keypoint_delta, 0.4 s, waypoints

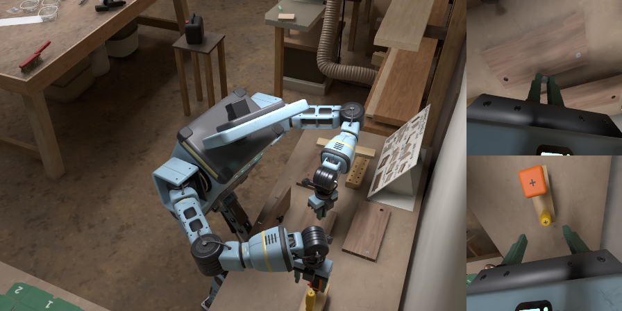R 176 1274 781, 0 100 -1, 91 0 -42, 72. L 275 1416 1169, 1 100 0, 84 -1 55, 13. Base. Camera 2312, -3 68 73, 100 5 0

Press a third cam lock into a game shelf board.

R500500500500501499500500499 L473537420489499494511499508 B500500500
